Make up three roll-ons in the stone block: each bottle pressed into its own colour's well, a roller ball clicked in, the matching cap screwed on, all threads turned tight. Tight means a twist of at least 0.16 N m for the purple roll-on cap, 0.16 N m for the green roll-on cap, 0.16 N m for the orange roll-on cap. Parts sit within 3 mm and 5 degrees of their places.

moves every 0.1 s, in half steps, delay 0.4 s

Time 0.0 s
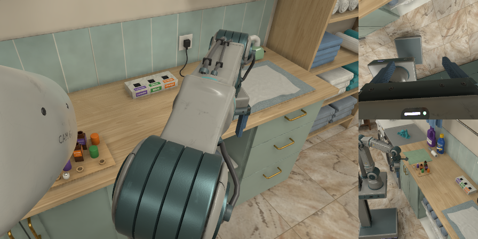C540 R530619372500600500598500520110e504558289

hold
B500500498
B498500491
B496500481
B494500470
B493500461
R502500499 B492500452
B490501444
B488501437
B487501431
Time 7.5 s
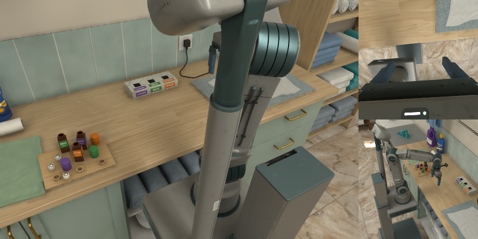C540 R546619459500600500587500550110e547558372

hold
hold
hold
hold
hold
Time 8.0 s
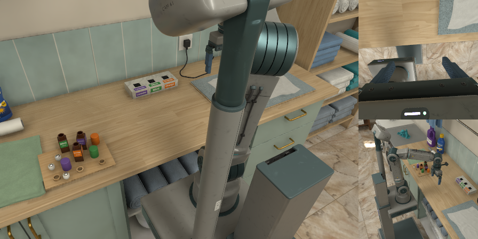C540 R545619459500600500586500551110e547558372

R483506500500498500460 B500500500
R462514501500496500460
R432528499500492500460
R408536497500490500476
R393540487500490500500
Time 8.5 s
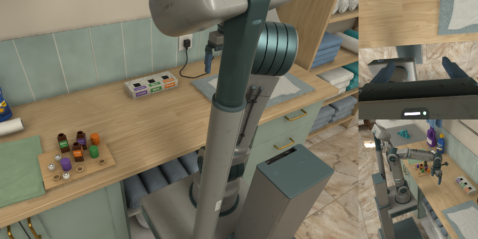C540 R544619459500600500586500551110e547558372

R389538480500490500500
R392538471501490502500
R394536466501490502500
R397538456501490502500
R399538449500488500500
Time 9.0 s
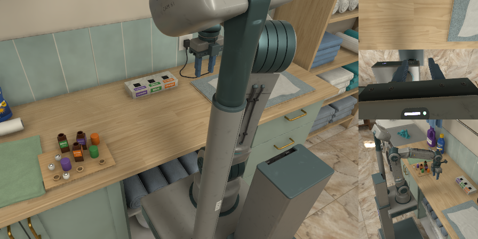C540 R524627457501600499582500557046e546558374

R405538443500488500500
R409538437499490503500
R416538432499490503500
R424538431499490503500
R431534444500490500500
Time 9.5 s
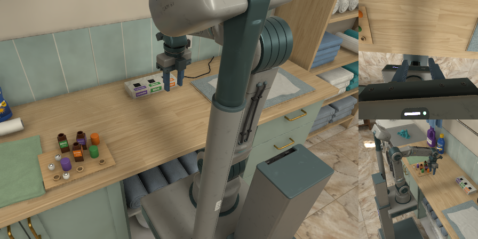C540 R499636447501600500576499565046e544558375

R433532456500492500500
R422534460501490502500
R409538458499490503500
R400540457498488501500
R396542459500488500500
